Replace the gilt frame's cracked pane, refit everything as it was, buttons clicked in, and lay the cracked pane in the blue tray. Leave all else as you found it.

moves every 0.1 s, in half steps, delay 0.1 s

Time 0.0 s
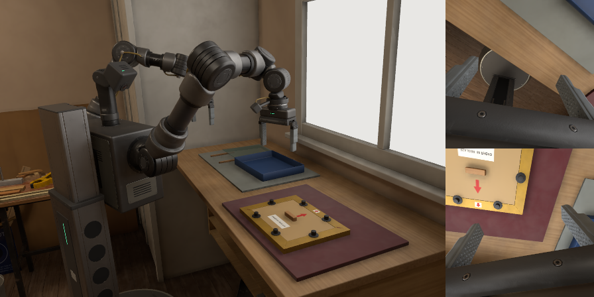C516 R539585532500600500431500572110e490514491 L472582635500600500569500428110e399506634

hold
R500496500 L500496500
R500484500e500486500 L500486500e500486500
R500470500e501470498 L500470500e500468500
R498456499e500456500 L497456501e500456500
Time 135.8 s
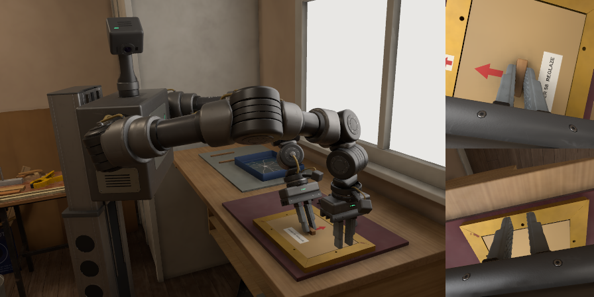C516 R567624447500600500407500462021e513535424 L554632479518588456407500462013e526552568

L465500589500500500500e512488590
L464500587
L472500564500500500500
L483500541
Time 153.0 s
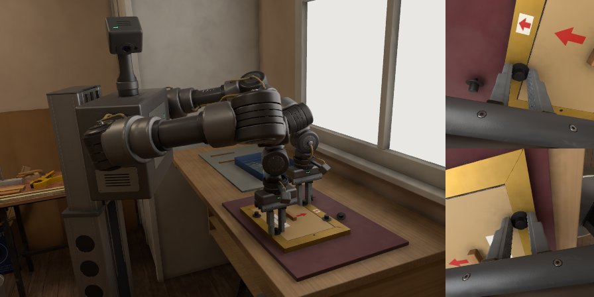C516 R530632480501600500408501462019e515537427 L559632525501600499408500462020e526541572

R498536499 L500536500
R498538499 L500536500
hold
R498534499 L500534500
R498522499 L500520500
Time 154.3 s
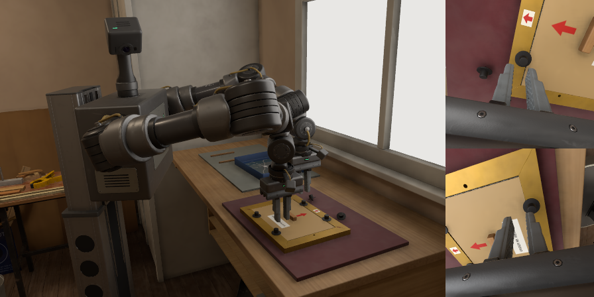C516 R536623482501600508405504469019e512533425 L560623528504599491408500462018e526534584

R595502533530526500500 L517502551461500484500
R595500533532526501500e511538506 L516498550461500484500
R595500533533526504500e511536510 L516500549462500486500
R597502531532526505500 L516510542468500488500
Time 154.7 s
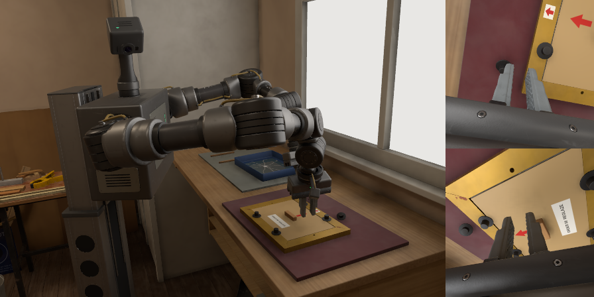C516 R556623489503596529401507488019e514540425 L564623539515592465408500462018e524541614

R597504531532524505500 L515518535474500490500
R592506529530522505500 L508516520485500494500
R582510526528520506500 L504510508492500497500
R557512519519514505500
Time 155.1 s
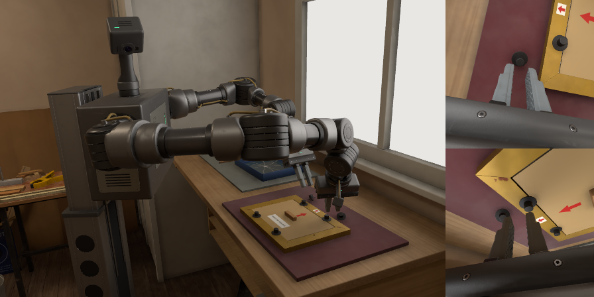C516 R576624496506587548400503506019e518549431 L567626546521583449408500462018e519549631

R528514510510508502500 L498502499500500500500
R509510505
hold
hold
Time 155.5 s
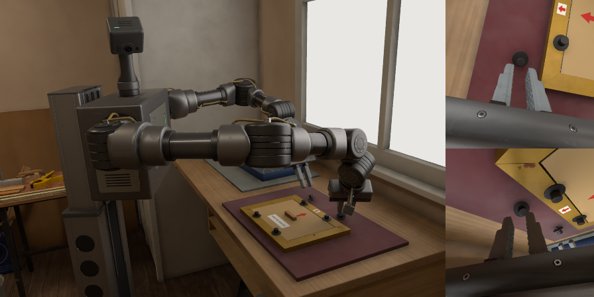C516 R584626498507583556401500513019e520554438 L567626546521583448408500462018e519550631

R500500500
hold
R499502502 L501502498
R500508506500502500500 L502508494500498500500
R498516512500506500500 L504516489500494500500
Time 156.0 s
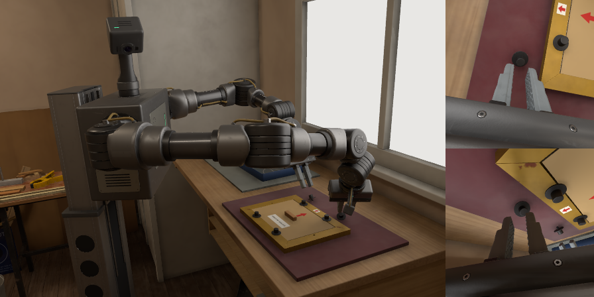C516 R584627498508583556401500513019e520554438 L567626546521583448408500462018e519550631

R498522516500508500500 L506522483500492500500
R500526517500510500500 L508526479500492500500e511510476
R499526519500510500500 L508528477500490500500
R498524516500508500500 L507526481501492498500
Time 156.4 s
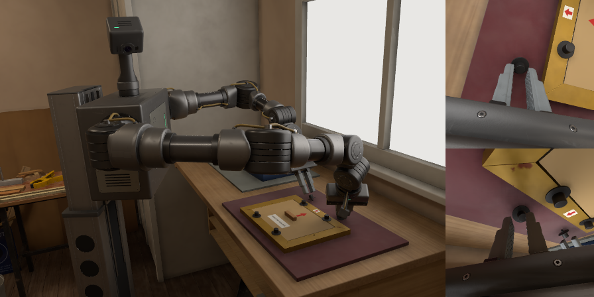C516 R584631502511583555402500520019e520558438 L569631542524583449410500457018e520553628

R497518514500506500500 L505520487501494498500
R501518509 L505512493500496500500
hold
hold
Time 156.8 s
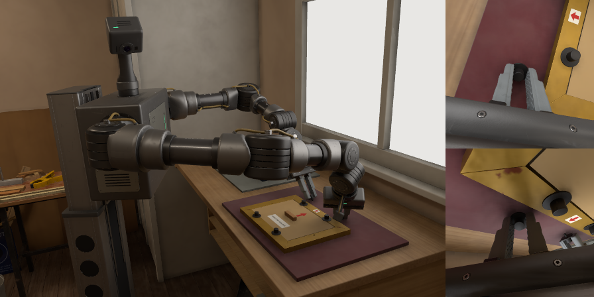C516 R583635504513583555403500523019e520561438 L569634540526583450412500453018e522555625

R502502501
hold
R502502501500500500482 L503504499500500500482
hold
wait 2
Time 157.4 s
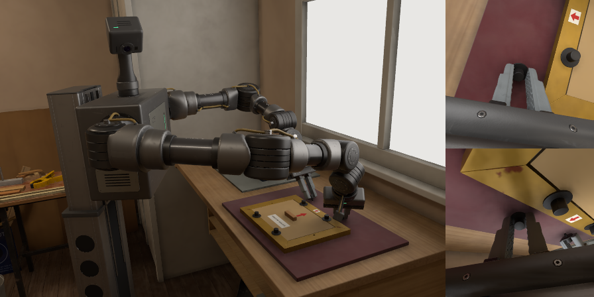C516 R583635505513583555403500523019e520561439 L570634540527583450412500453018e522555625

hold
hold
R500500500
R500490500 L501494498
R501478498 L499482497
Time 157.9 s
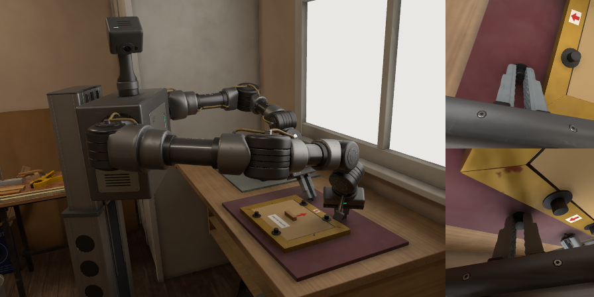C516 R583634505513583555403500523012e520561438 L570634540527583450412500453012e522555625

R498460495498498499500 L493462495504500501500
R489450490494496498500 L481450495508502503500
R479454477487488495500 L458454487517504506500
R466472466479482494500e493446485 L439468482527504512500
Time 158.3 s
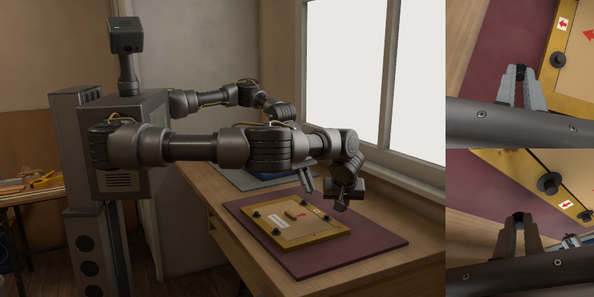C516 R582626503513584553402502521012e520556436 L567626539525585453411501454012e522550624

R460486458472478494500 L427484479533504514500
R459494455472476496500 L422494480535506515500e513446418
R459498455472476496500 L420498479534506517500e510450408
R458498457471474498500 L423498483534506517500
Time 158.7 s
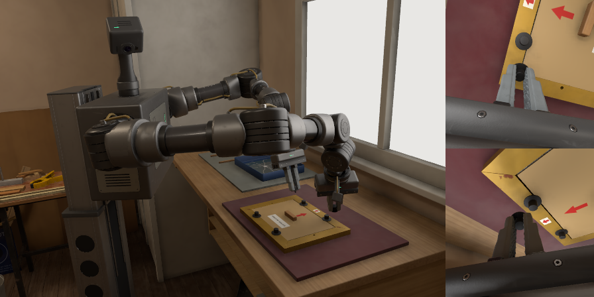C516 R575623496510591540401508506012e518546433 L554623535516594470410502457012e524539611

R458498457473474499500 L421496482534506517500
R458498457472474500500 L426496481532504516500
R456498456472474500500 L443496486525504513500
R458498457473474503500 L463498491516504508500
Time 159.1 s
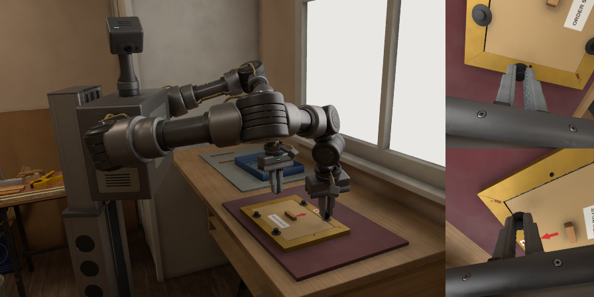C516 R567623486505597522401509486012e517538433 L538623531504600493408501460012e525532592

R460498458475474504500 L482500496
R463496463475476504500 L494500500
R472496471482482504500
R483498483490488503500
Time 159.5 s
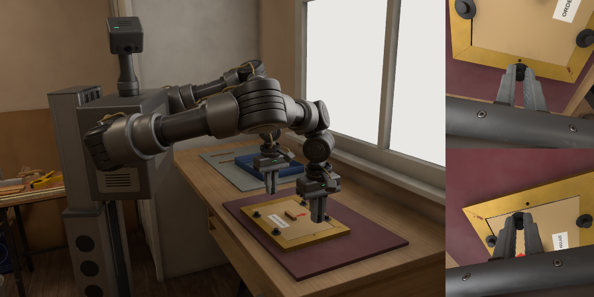C516 R558622477501600503406502465012e516533433 L533622530500600500408500462012e525531586

hold
R499500497
hold
R499500502498500499500
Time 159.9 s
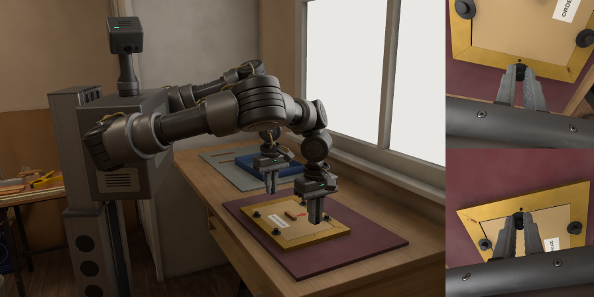C516 R556622475500600501408500462012e515531434 L533622530501600500407500462012e525531586

hold
R500500500
R500502500 L500504500
R498508499 L501508498
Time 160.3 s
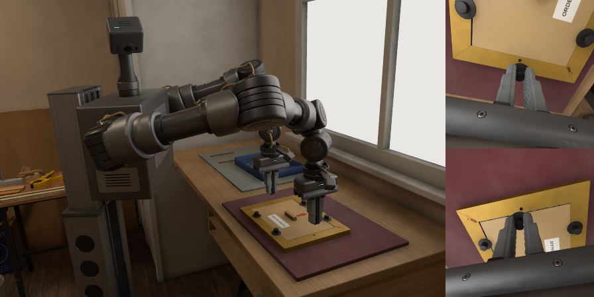C516 R556622475500600500408500462012e516531434 L533622530501600500407500462012e525531586

R498516499 L501516498
R496522499 L498522499
R497526501 L498526499
R497528501 L500526500
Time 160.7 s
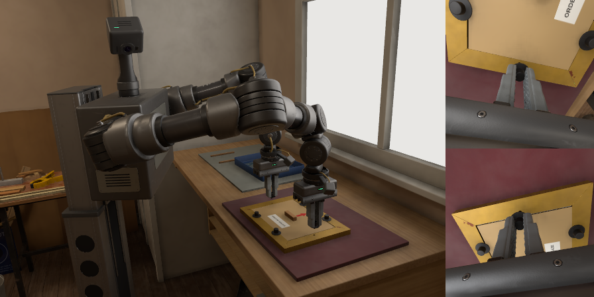C516 R556626475500600500408500462012e516533434 L533626530500600500407500462012e526533586

R500526500e503510503 L500524500
R500520500 L500520500
R500514500 L500514500
R500510500 L500510500
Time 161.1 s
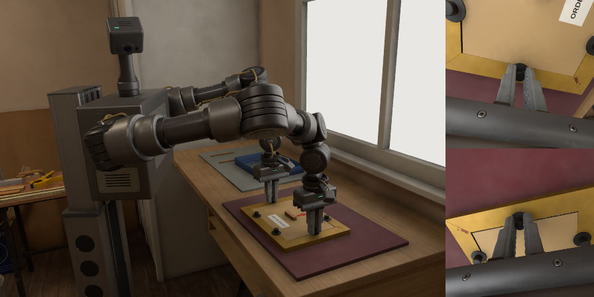C516 R556631475500600500408500462012e517536434 L533630530500600500407500462012e526537585

R500506500
hold
hold
R500508500500500500510 L500508500502500501510
R500516500500500500506 L500514500502500501506
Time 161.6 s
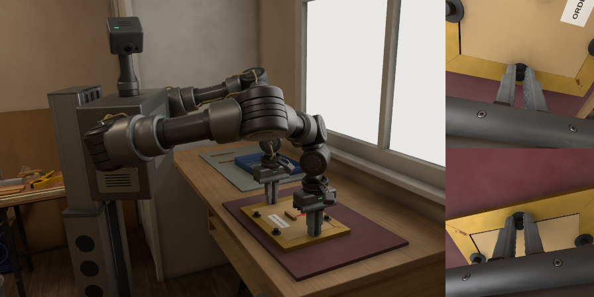C516 R556632475500600500408500462012e517537434 L533632530501600500407500462012e527538585

R500526500 L500526500e502512494
R500534500 L500534500e503518497
R500536500 L500538500499500502500e503522497
R500538500 L500538500
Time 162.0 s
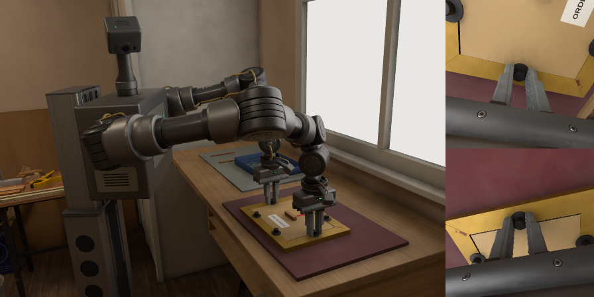C516 R556632475502600500407502462018e517537435 L533632530502600500408502462018e527538584

hold
R500536500 L500536500
R500526500 L500526500
R500510500 L500510500
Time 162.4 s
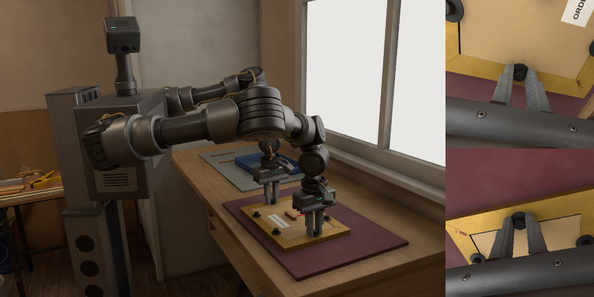C516 R556632475502600500407502462018e517538435 L533632530502600500408502462018e527538584

R500484500 L500484500
R500458500 L500456500
R497446501 L498444499
R495456502 L496456501
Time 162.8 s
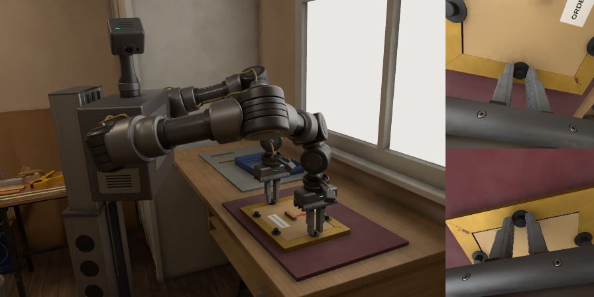C516 R556629475500600500408500462018e516535434 L534629529500600500408500462018e526535585

R498478499 L499480502
hold
hold
hold
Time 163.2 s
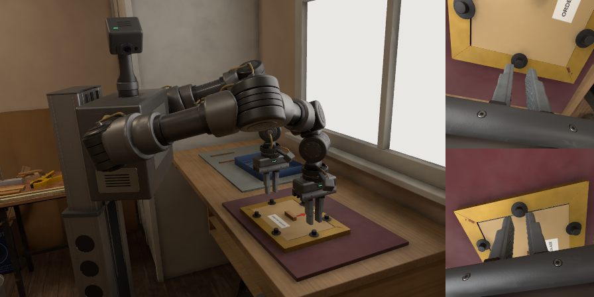C516 R556623475500600500408500462018e515531434 L533623530500600500408500462018e525531586

hold
R497500501
hold
hold
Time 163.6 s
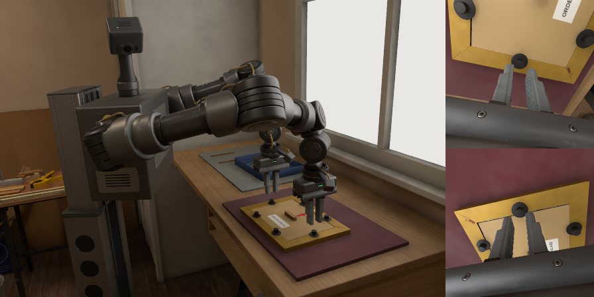C516 R556623475500600500408500462018e515531434 L533623530500600500408500462018e525531586

hold
R497500501
hold
hold
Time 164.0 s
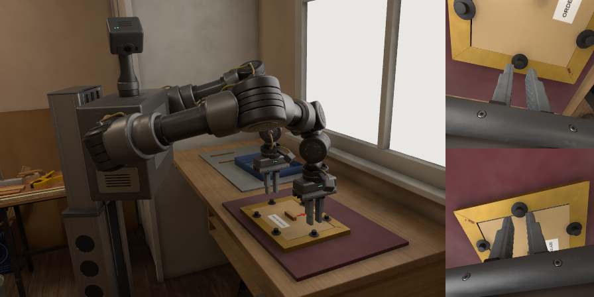C516 R555623475500600500408500462018e515531434 L533623530500600500408500462018e525531586

hold
R500490500500500500540 L499490504500500500540
R500474500500500500540 L495474509500500500540
R500442500500500500540 L491446520500500500540e487456523
R498416499500500500540 L487422529500500500540e473420528
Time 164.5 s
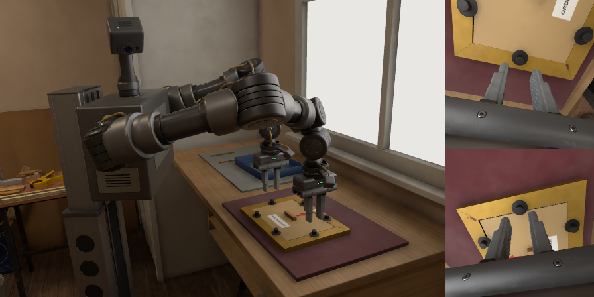C516 R556620475500600500408500462033e515530434 L533619531500600500408500462038e525530587

R497404501500500500540e478434507 L485410535500500500540e466412534
R497412501500500500540e473428516 L485412535500500500540e467428537
R500440500500500500540e479446516 L488436526500500500536
R502468501500500500527 L494464515
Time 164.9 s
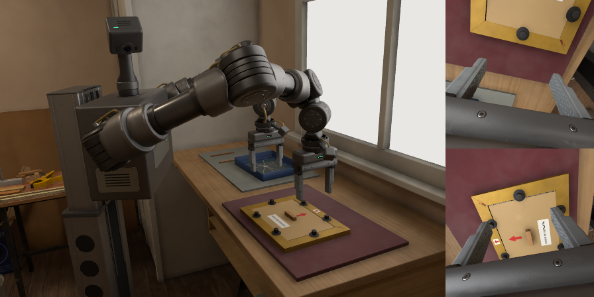C516 R555601475501600500408501462090e511517435 L530601537501600500408500462096e519514594

R502490501 L500486506
hold
hold
hold
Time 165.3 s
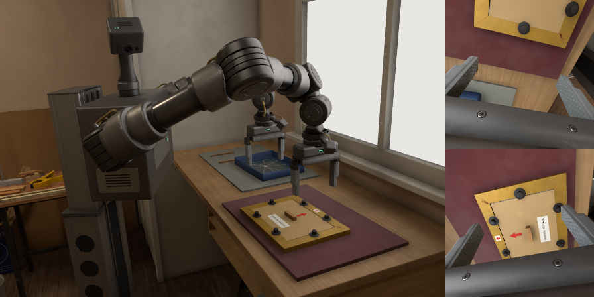C516 R556599475500600500408500462110e509514436 L530599539500600500408500462110e517511597

hold
R500500500
L501500498
hold
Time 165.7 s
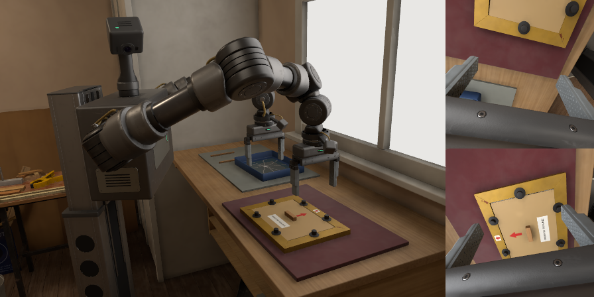C516 R555599475501600500408501462110e509514436 L530599539500600500408500462110e517511597

hold
hold
hold
hold
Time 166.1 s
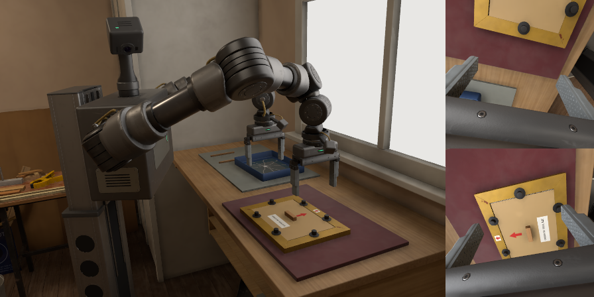C516 R555599475500600500408501462110e509514436 L530598539500600500408500462110e517511597

hold
hold
hold
hold
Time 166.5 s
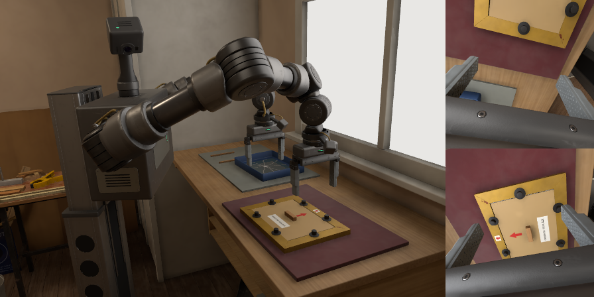C516 R555599475500600500408501462110e509514436 L530598539500600500408500462110e517511597

done
